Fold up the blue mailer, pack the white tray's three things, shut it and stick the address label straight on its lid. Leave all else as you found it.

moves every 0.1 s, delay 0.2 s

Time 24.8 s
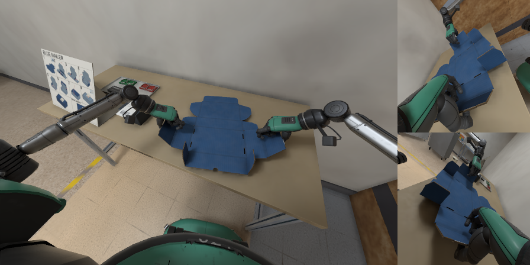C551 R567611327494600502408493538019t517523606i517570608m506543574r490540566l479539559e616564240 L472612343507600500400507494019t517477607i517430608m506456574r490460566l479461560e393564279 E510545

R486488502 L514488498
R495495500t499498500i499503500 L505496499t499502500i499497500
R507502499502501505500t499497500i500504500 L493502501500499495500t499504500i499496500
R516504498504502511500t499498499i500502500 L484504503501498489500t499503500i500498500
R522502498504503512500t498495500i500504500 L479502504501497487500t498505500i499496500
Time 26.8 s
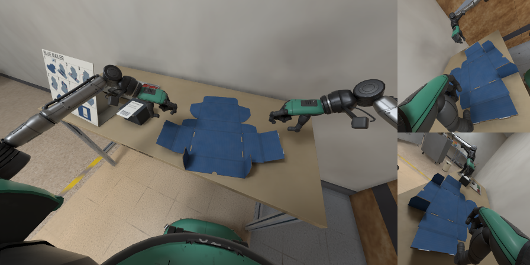C551 R575597337484598507410483540026t516519607i516575608m506544574r490540565l479539559e615562245 L466598355517598502402517491026t516482607i516425608m506456574r490460566l479461559e395561283 E510545

R489499552t500502499i500497499m500499500l501500500e467492551 L526499545t500498499i500503499m499500500r501500500l501500500
R490509539500503498500t501506498i501493498m500500498r500500498l500501498 L521509534501497501500t500494498i501507498m500500497r500500498l501500498
R492530518499507496500t501502500i500499500m500500501r499500500l500501500 L512529515500493504500t500498500i500501500m500500501r499500500l501500500
R495547501498510494500t500502500i500496500m500501500r499500500 L505547500500489506500t500502501i500500501m500500501r500500501l500500501
R496552494498511494500t500499501i500502501m500500501r500500501l500499501 L503552493500488506500t500498500i500503500m500500499r500500499l500499500
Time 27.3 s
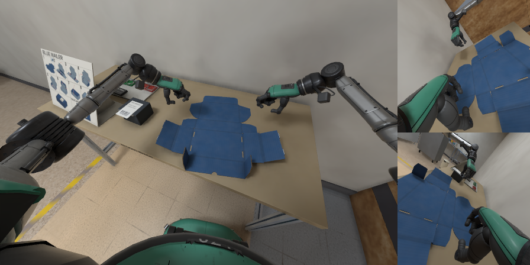C551 R571602357486599505411485544017t517524606i517568606m506543573r490540565l479540558e602561264 L477603372515599501402515486017t516476605i517431606m506456573r490460565l479461558e413563295 E510545

R496550494499509495500t500501500i500498500 L502551494500491505500t500501500i500500501m500500501r500499500l500500501
R496549497t501500500i500502500 L503549496t501496499i501503499m500500499r500500499l500500499e506513495
R497541500 L503541499t501500501i500498501m500500501r500500501l500500501
R498529500t500499500 L501529500
R500516499 L501515500
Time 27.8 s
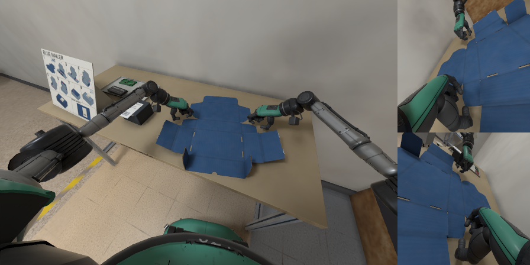C551 R569626356493600504416492554017t517524606i517570607m506543574r490540566l478539559e599570262 L479628370508600502404508475016t517475606i518432607m506456573r490460565l479461559e415570292 E510545

L500506499
Ri500500501 Lt499501500
Li499499500
Rt501499502 Lt500502501i499499501
R500505500i499500502 L501504499
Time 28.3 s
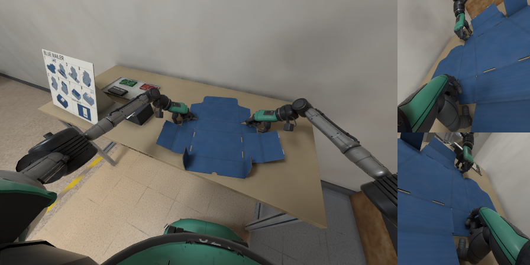C551 R569629357493600505416491554017t516524605i517570607m506543574r490540566l478539559e598571262 L479631371508600503404509474017t516476605i517431607m506457574r490460566l479461560e416572293 E510545

R494503501t501499502 L506502498
R488501502t501498502 L512501497
R489501501i499502502 L511501498i499498501
R493501500i499502501 L507500499t501500501
R494498500500500501500t502501500 L506497499t502499500
R494493500t503502500i500501500 L506492498t502498500i500501500
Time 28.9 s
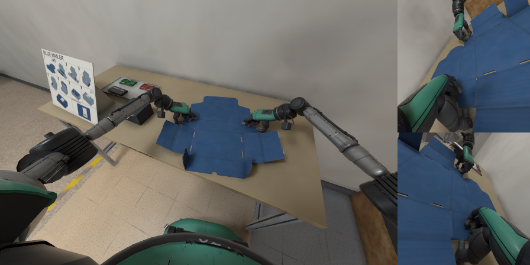C551 R567629357494600505416492554020t516521608i517570609m506543574r490540566l478539559e597571263 L481630371508600503404508474021t515479607i517429608m506457574r490460566l479461560e416572293 E510545

R494488501t503503499i500500499e505494500 L506488498500499499500t503497499
R493484501t503505498 L507484498t503495498
R490481501t503507496 L509482498t503493497
R487480501500500502500t503508496 L513479497t504492497
R482479502500500506500t504509496 L517478497499500494500t504491496
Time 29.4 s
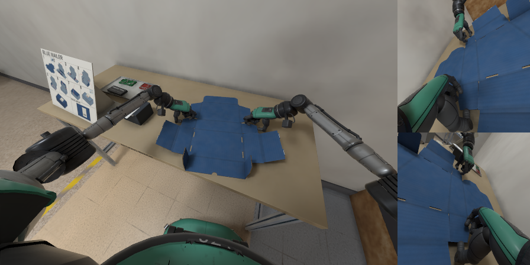C551 R565624357493600505416492554023t515519609i517570608m506543574r490540566l478539559e599569262 L482626370508600503404508474023t515481609i517430608m506457574r490460566l479461560e415570292 E510545

R478480503501500511500t504509496 L521479496498501489500t504490496
R475483503502500514500t504510497 L524484496497501485500t504490497
R474489504502500515500 L525490496497500485500
R474496505501502513500t503505500 L526496497497498488500t503495500
R473501506500504509500 L528501498498496492500t501499502e507506500
